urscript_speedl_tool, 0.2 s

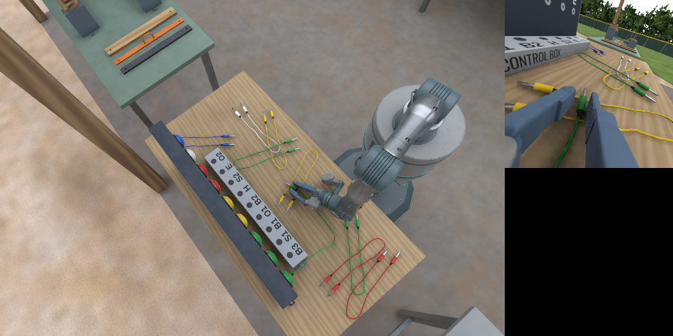R 62 1360 432, -77 35 53, 56 0 83, 23. Base. Camera 1382, -9 93 36, 100 9 0

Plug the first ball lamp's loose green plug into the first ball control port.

speedl(in_tool([-0.016, 0.001, 0.010, 0.00, 0.00, 0.00]), a=5)
rq_move(189)
set_base([0.000, 0.000, 0.00])
